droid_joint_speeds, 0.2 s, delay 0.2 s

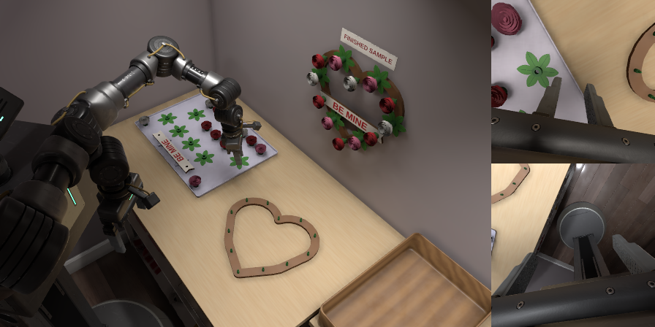R joints 135 0 -87 116 -69 41 -145, 316 21 418, 0 0 -100, 0 -100 0, 110. L joints 100 79 -120 99 -62 -5 116, 426 579 98, 14 2 -99, 13 -99 0, 34. Torso joints 774. Base. Camera 700 -454 1190, -16 67 -72, 98 22 -2

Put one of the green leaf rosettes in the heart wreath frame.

[0.00, 0.01, 0.00, 0.00, 0.00, 0.00, 0.00, 0.00, -0.20, 0.04, -0.05, -0.30, 0.26, 0.13, -0.30, 0.69, 0.000, 0.000, 0.000, 0.00]
